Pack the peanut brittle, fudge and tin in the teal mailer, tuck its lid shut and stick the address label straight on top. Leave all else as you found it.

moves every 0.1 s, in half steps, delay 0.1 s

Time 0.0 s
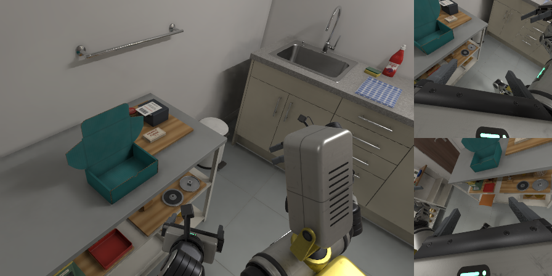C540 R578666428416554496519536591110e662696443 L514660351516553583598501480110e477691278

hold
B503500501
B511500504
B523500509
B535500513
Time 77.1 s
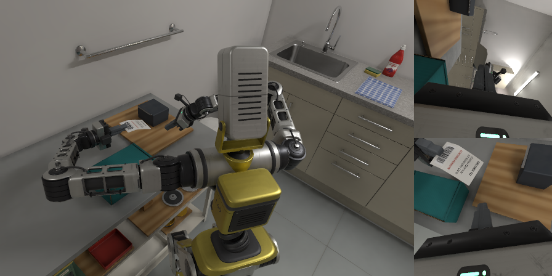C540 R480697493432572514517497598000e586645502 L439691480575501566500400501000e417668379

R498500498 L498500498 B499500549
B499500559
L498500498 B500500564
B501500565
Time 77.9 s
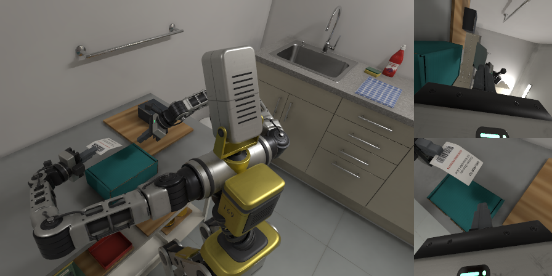C540 R454697466432572492485497599000e552645509 L419691441550500586500400500000e431668340

L502500502
R502500502 L501500504
hold
R500500500
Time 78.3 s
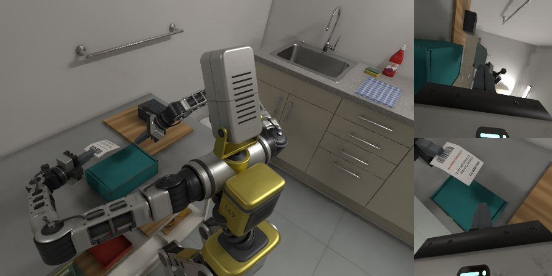C540 R453697465432572491483497599000e549645509 L419691439549501587500400501000e433668336

hold
hold
R498500498 L502502500
R493500491500494498500 L516512500500506500500
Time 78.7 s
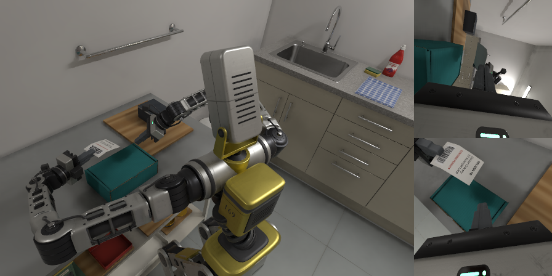C540 R453697464432572490483497599000e549645509 L419691439549501587500400501000e433668336

R489500482499488496500 L534524501500510500500
R480500471499482494500 L552538502500516500500
R477498462499478492500 L564546502500520500500
R479498466499480494500 L557542500500518500500
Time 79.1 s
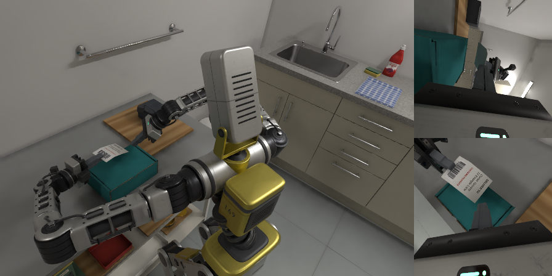C540 R449697460436575483473499596000e546645508 L428698439557500582500400501000e432669337

R485498478499486496500 L540528500502512500500
R494498489 L520514501500506500500
R499500496500498500500 L506504501
R500500500
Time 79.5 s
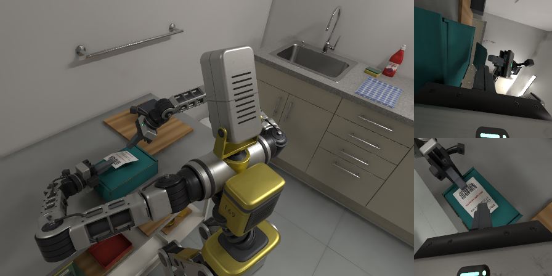C540 R447697455440576477465500594000e541647505 L435703439563500578500400500000e431671340

hold
hold
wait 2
R499520496 L500514498
R495540491 L501528496
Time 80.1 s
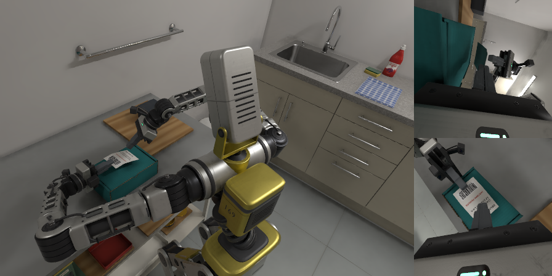C540 R447697455440576477465500593000e541647505 L435703439563500578500400500000e431671339

R494554487 L503534496
R494558487500498500500e483520491 L503530496
R497548491e489514494 L500518498
R498536498e492514497
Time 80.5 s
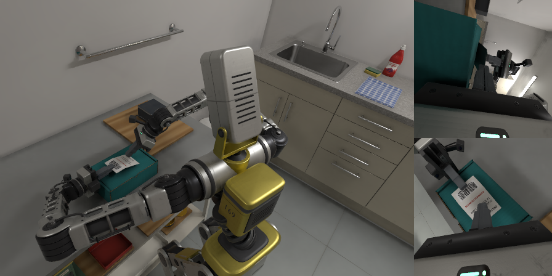C540 R445707453440576477464500593000e538651504 L435709439563500578500400500000e431673341

R500526500e494518499
R500518500e500512502
R502512500
hold
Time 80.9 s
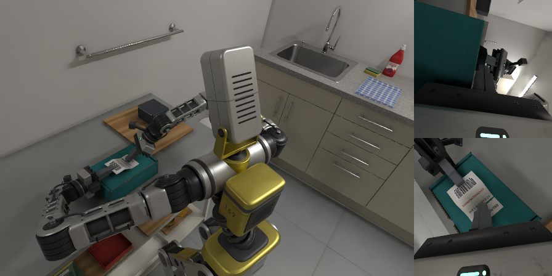C540 R445713452439576476464500593000e537654504 L435710439563500578500400500000e430673341

hold
L495496493500500498513
L488492484
L476498470
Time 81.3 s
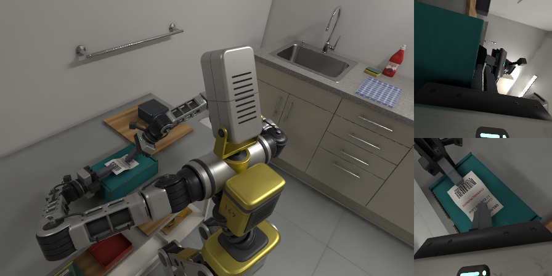C540 R445713452439576476464500593000e537654504 L435709438563500578500400499012e431673341

R498510500 L467496461
R493498491 L462480454
R483488479 L457464447500500500527
R473488466 L454452443
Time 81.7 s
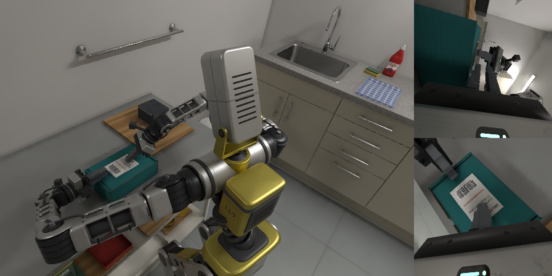C540 R445713452440576476464500593000e537654503 L429707430563500578500400500013e432671338

R471498461 L456444443
R482512475 L456440445
R493518491 L459442447
R500512500 L470452459
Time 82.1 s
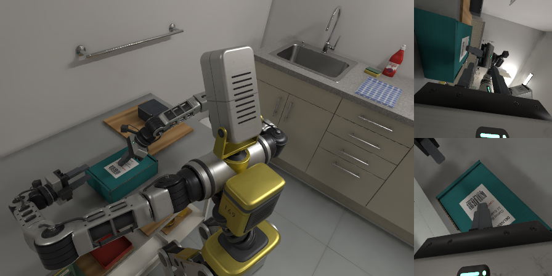C540 R439712445440577476464500593000e530655498 L419695418563500578500400500040e435666333

R500508500 L478468472
R496496497 L488484486
R491482491
R480480473
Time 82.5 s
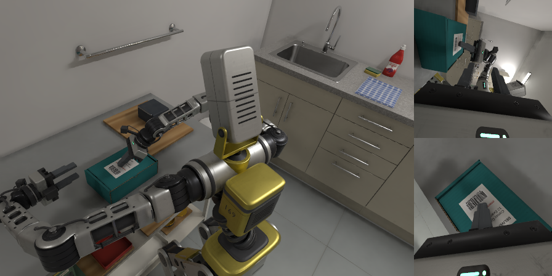C540 R439713445440576477464500593000e530655498 L414687411563500578500400500040e436664331

R471490461
R474504468
R486514484
R497520495
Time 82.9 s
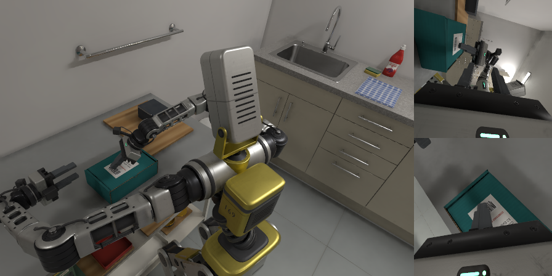C540 R434710438440577476464500593000e525655492 L414687411563500578500400500040e436665331

R500520498
R500512498
hold
hold
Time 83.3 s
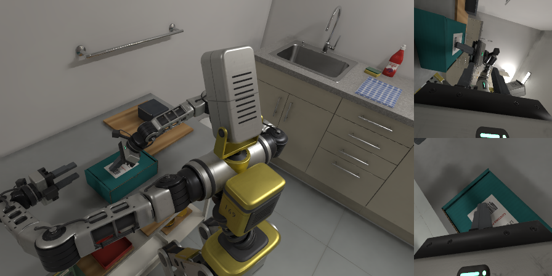C540 R433713438439576477464500593000e524656491 L414687411563500578500400500040e436664331

hold
R502488498
R506462501500500498540
R519428509500500500540
R536412516500500500540e533442523
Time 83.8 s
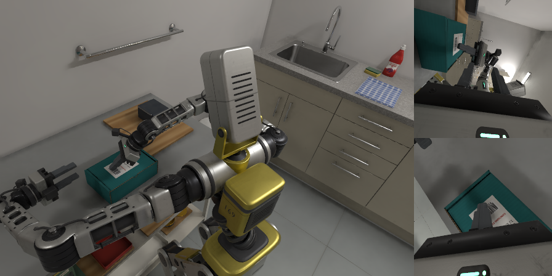C540 R434709438440576477464500593010e525654492 L414687411563500578500400500040e436665331

R544408519
R544412517
R536430514
R527450510
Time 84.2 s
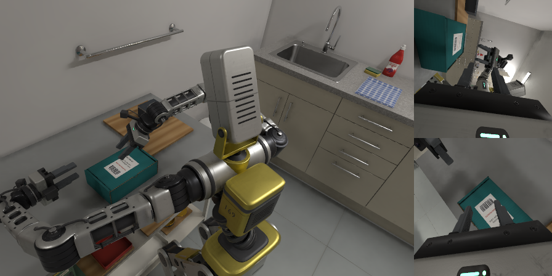C540 R443690441440576477464500593050e533643497 L414687411563500578500400500040e436665331

R513474506
R504492503
hold
hold
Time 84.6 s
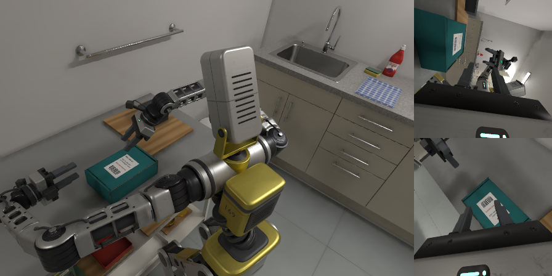C540 R446683443440576477464500593050e537639499 L414687411563500578500400500040e436665331

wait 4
R498500500
hold
hold
hold
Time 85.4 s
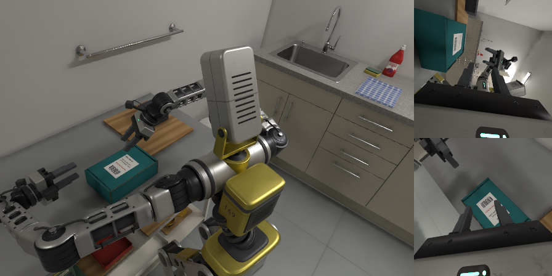C540 R446683443440576477464500593050e537639499 L414687411563500578500400500040e436665331

hold
hold
hold
hold
